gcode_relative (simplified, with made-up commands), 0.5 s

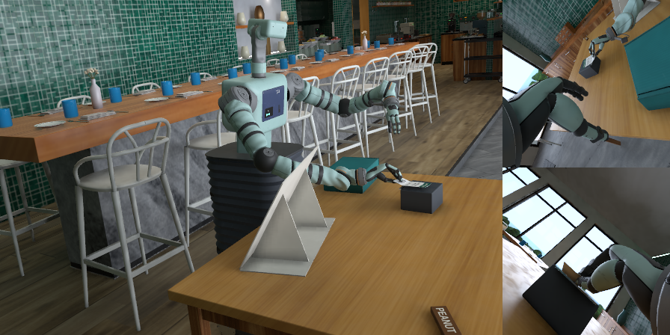R 684 -148 90, 82 23 -53, 51 15 85, 0, tips 13 33 104, 17 42 105, 3 43 105. L 552 220 186, 8 -11 -99, -56 82 -14, 70, tips 13 2 104, 18 -81 106, 4 -81 105. Base. Camera 1190 -1820 642, -54 80 -26, 84 54 -10

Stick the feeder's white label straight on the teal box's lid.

T1 G91 G1 X-8.4 Y1.0 Z38.1 A0.1 B0.0 C0.4 S0.0
T2 G91 G1 X-0.2 Y-0.2 Z0.2 A0.0 B0.0 C0.0 S70.0
